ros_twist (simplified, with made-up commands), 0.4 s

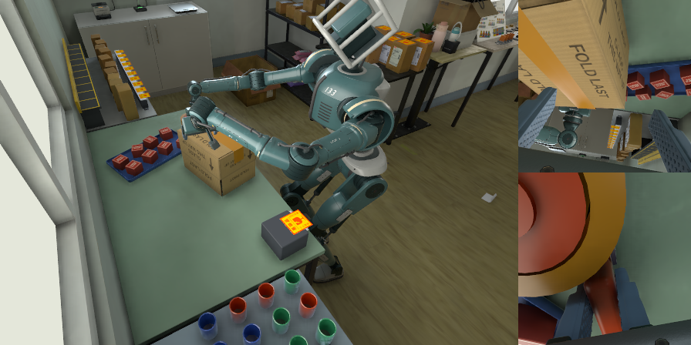R 601 -295 32, -5 18 -98, -97 -23 0, 22. L 585 106 284, 11 -62 -78, 98 18 0, 92. Base. Camera 532 997 880, -13 -74 -66, -99 16 1

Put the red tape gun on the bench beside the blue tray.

right_twist: {linear: {x: 0.001, y: -0.001, z: -0.026}, angular: {x: 0.00, y: 0.00, z: 0.00}}
right_gripper: {position: 0.000}
left_twist: {linear: {x: 0.000, y: 0.000, z: 0.000}, angular: {x: 0.00, y: 0.00, z: 0.00}}
left_gripper: {position: 0.092}
cmd_vel: {linear: {x: 0.000, y: 0.000}, angular: {z: 0.000}}
